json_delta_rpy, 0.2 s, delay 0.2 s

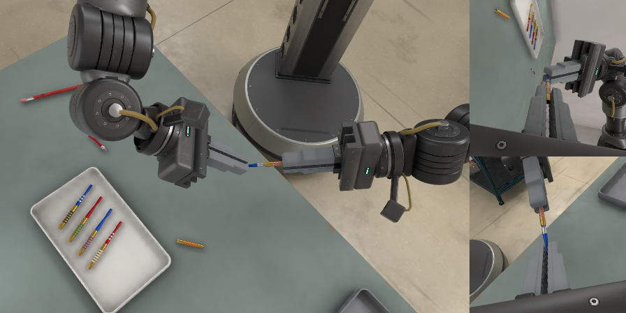R 649 -326 128, 3 84 -54, 99 4 11, 3. L 645 -249 141, 6 -97 -25, -19 -26 95, 6. Camera 875 -381 636, -42 9 -90, -4 99 11

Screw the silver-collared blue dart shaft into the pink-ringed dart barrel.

{"right": {"grip": 0.00}, "left": {"grip": 0.19}}
